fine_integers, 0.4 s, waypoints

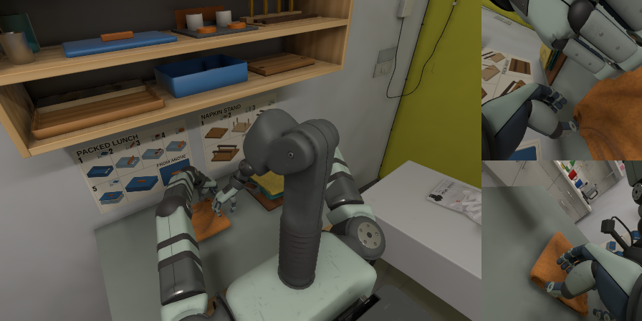R 532 -85 68, 0 8 -100, 15 99 8, 37, tips 13 14 104, 18 64 105, 3 64 105, -11 64 102. L 662 -72 70, 28 10 -96, -21 98 4, 36, tips 13 -15 104, 18 -64 105, 3 -64 105, -11 -64 102. Base. Camera -153 220 800, 72 -41 -55, -53 -85 -6
53226,-8549,6824,-2279,-31233,-1262,3703,1283,1438,10441,1781,6404,10517,320,6398,10518,-1064,6419,10190,66248,-7210,6984,-2874,28332,987,3621,1290,-1498,10404,1783,-6364,10507,335,-6393,10511,-1100,-6422,10228,0,0,0

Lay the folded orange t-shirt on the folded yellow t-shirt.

53161,-8273,6424,-1432,-31311,-1163,3720,1294,1414,10442,1777,6443,10513,324,6430,10514,-1061,6378,10185,66337,-8206,6184,-2253,28310,1096,3620,1257,-1525,10404,1779,-6315,10504,339,-6327,10508,-1096,-6373,10223,-38,-1,0
